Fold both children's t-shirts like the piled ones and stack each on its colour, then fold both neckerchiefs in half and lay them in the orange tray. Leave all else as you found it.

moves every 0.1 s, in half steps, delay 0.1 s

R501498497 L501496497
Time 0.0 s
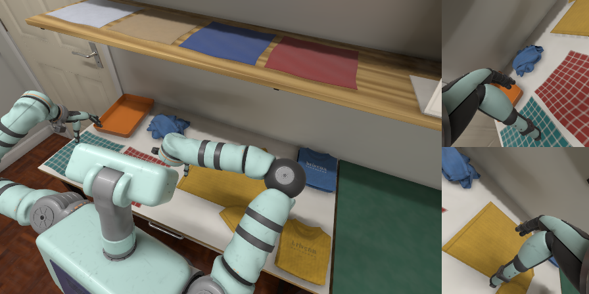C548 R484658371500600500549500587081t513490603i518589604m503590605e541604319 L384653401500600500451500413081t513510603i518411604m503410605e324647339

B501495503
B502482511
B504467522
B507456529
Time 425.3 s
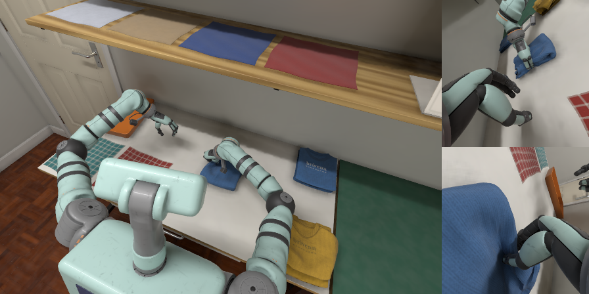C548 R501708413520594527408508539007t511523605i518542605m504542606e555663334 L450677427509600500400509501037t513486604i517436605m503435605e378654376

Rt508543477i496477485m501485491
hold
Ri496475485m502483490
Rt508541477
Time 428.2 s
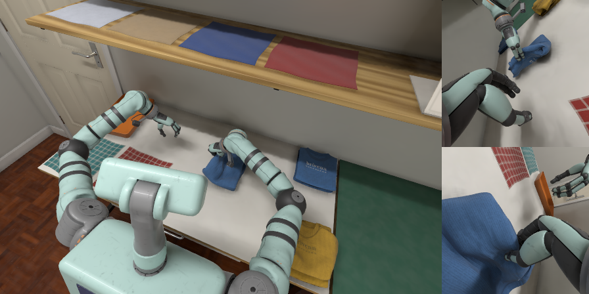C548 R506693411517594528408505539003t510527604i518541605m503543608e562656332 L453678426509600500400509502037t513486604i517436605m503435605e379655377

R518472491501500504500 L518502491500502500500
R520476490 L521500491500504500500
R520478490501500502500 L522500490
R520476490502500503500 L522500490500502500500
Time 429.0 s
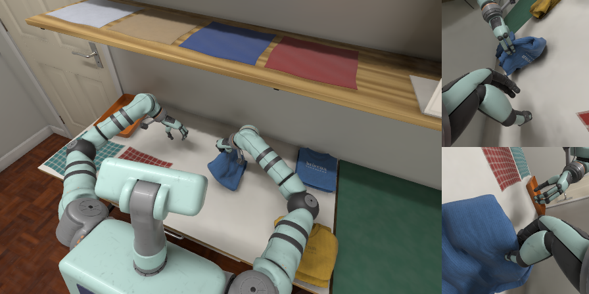C548 R514683408512595530408500538003t510527604i518541605m503543608e569653327 L462680424509600499401509506037t513486604i517436605m503435605e384657379

R524480489 L522500490503504501500
R525486486501500504500 L524500489504504499500
R526486485 L524500489505504497500
R527486487502500503500 L524500489505504497500
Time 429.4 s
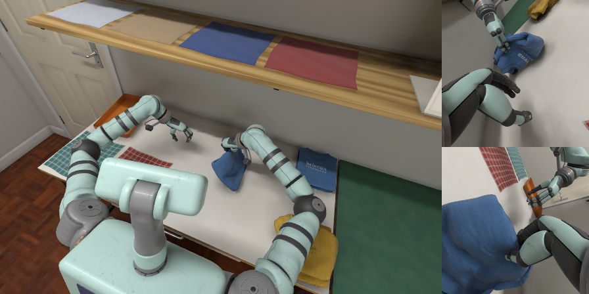C548 R518680406510595531408497538003t510527604i518541605m503543608e573652324 L467681422509600500401509510037t513486604i517436605m503435605e387658380

R527488487 L524500489506504498500
R526488485501500502500 L524500489506504498500
R526486485501500504500 L524500489506504498500
R525488486501500504500 L524500489506506498500
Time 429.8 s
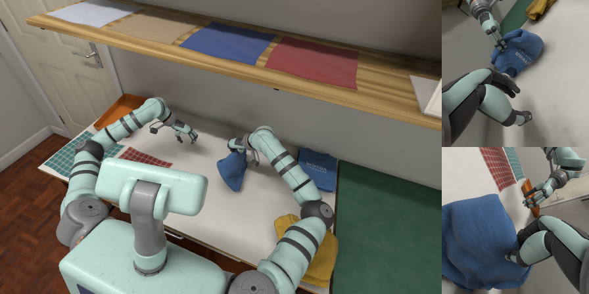C548 R524678403508594532408495538003t510527604i518541605m503543608e578652320 L472682421511599504401510513037t513486604i517436605m503435605e389660381

R526492488 L525500491505506497500
R526494488501500502500 L525500491503504498500
R525496486502500503500 L524502489504506499500
R525498486502500503500e513502484 L524502489506506498500
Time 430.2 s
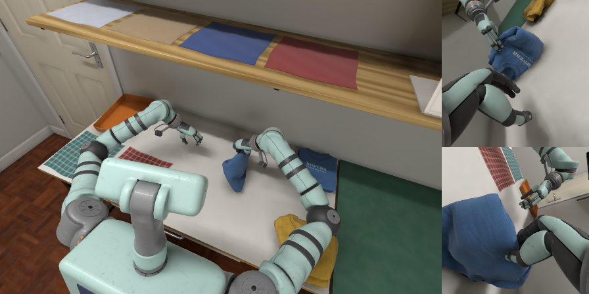C548 R530676401506594533408493538003t510527604i518541605m503544608e581653316 L478683419512599507402511517037t513486604i517436605m503435605e393661382

R525498486 L524500489506506498500
R521496489499500503500 L524500489504506499500
R512496492
L503498498
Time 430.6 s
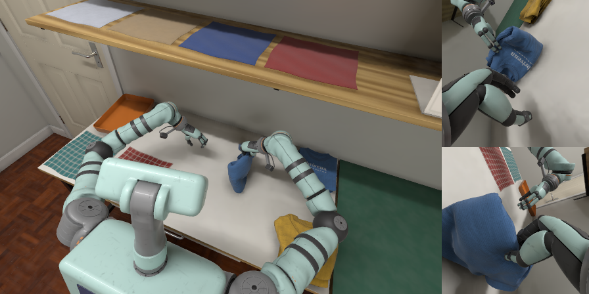C548 R535676399504594533408490538003t510527604i518541605m503544608e584653312 L483684417513599511403511523037t513486604i517436605m503435605e396662383

hold
hold
L499496496
R501496497
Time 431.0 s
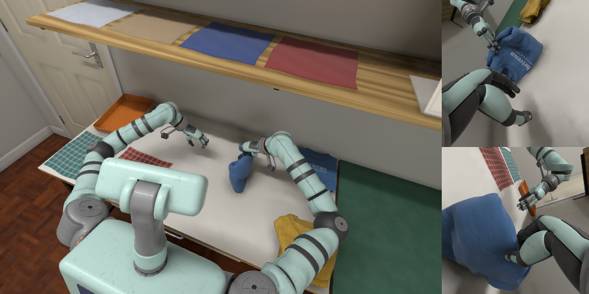C548 R536676399504594533408490538003t510527604i518541605m503544608e585653312 L484684417513599511403511523037t513486604i517436605m503435605e397663383

hold
hold
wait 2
R506490494503500501500 L507498496502502499500
R513484491 L514500493
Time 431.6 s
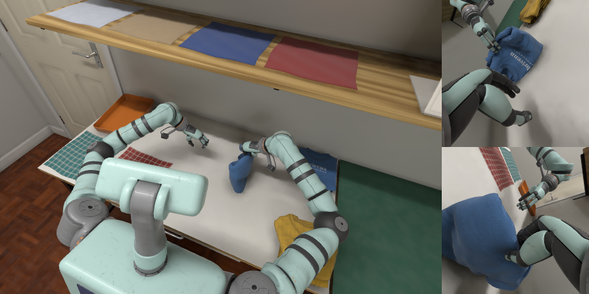C548 R536676399504594533408490538003t510527604i518541605m503544608e585653312 L484684417513599511403511523037t513486604i517436605m503435605e397663383

R520482490501500502500 L518500491504502499500
R518482491 L518500491504504499500
R516482492499500503500 L518500491
R518484491 L516500492502502499500
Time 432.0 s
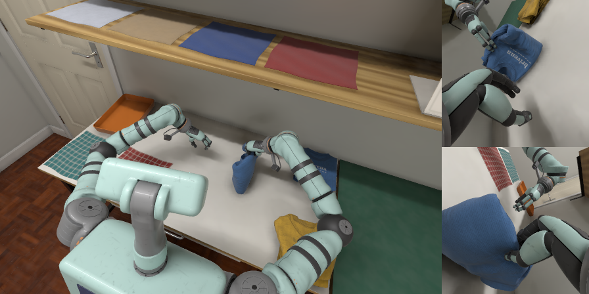C548 R539673397503594534408489538003t510527604i518541605m503544608e586652310 L487685416514598513404511525037t513486604i517436605m503435605e399664383

R520490487501500502500 L518500491503504498500
R523496487 L520500490504504499500
R525498486502500503500 L521502491504502499500
R525498486 L521502491503502498500
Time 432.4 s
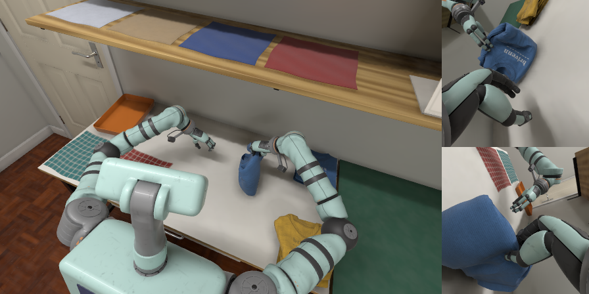C548 R544672395502594535409487538003t510527604i518541605m503544608e588652307 L492685414515598514405511528037t513486604i517436605m503435605e402664384

R526498488501500502500 L520500490502504499500
R523496487501500504500 L518500491503504501500
R513498491 L510498493
R502498496500500500500
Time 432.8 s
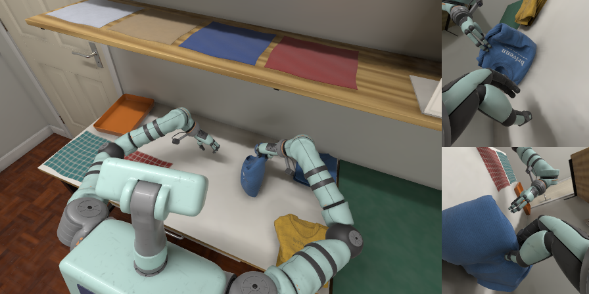C548 R550672393499593536409484538003t510527604i518541605m503544608e591653303 L496686413516597516405510530037t513486604i517436605m503435605e405665384

hold
hold
R499496498
hold
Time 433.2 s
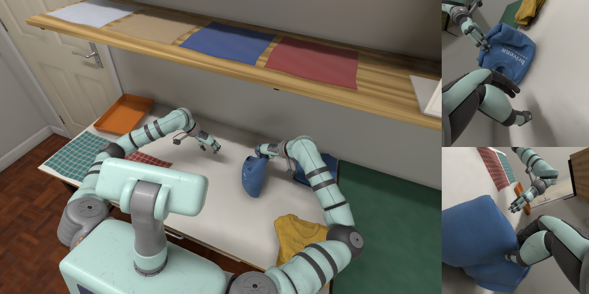C548 R550672393499593536409484538003t510527604i518541605m503544608e591653302 L497686413516597516405510530037t513486604i517436605m503435605e406665384

hold
hold
hold
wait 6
R510504493 L507498496502500499500t500502500i500498500m500498500
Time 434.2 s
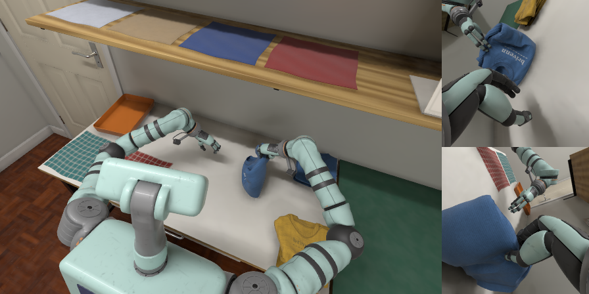C548 R550672393499593536409484538003t510527604i518541605m503544608e591653302 L497686413516597516405510530037t513486604i517436605m503435605e406665384

R520512490501500502500 L513500494503502498500
R523514487 L516500492
R523514487501500502500 L514500493504502499500
R523514487501500502500 L513500491504502499500
